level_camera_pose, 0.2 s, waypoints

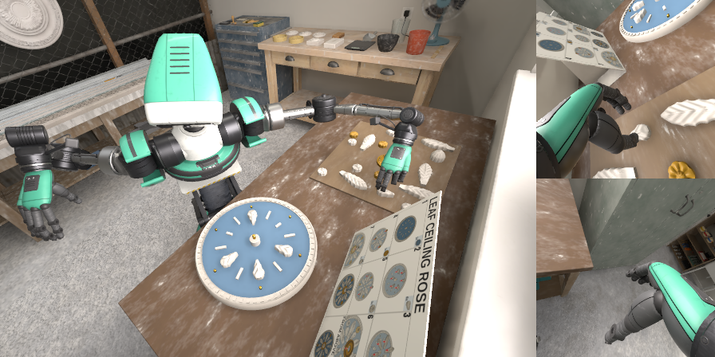R -591 465 407, 1 100 2, 12 2 -99, 96, tips 15 -12 123, 21 106 124, 4 107 126, -12 107 121, -28 104 102. L 335 610 596, 0 100 0, 55 0 84, 42, tips 15 -18 124, 24 -75 126, 6 -75 125, -10 -40 66, -21 -39 59. Base. Camera 1486, -7 68 73, 99 10 0
R352616352501600502512502401096t500500500i500500500m500500500r500500500l500500500 L584653399500600500555500584042t500500500i500500500m500500500r500500500l500500500 B500500500

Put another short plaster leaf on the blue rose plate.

Rl500499500 L586656401501600501556499583042
